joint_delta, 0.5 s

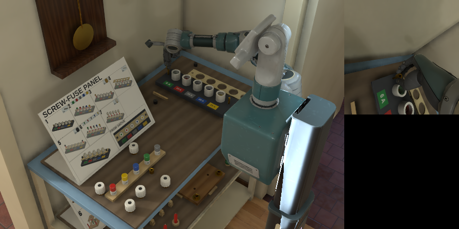R joints 77 45 -86 64 48 -68 76, 697 -375 92, 0 1 -100, 68 -73 -1, 9, tips 14 33 124, 24 57 125, 6 58 126, -10 43 56, -22 42 51. Torso joints 680. Base. Camera -354 931 1309, 46 -58 -67, -79 -62 0

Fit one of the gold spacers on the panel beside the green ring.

R489495500487495514501491t503514495i497491497m499494497r500500500l500500500 B500500500
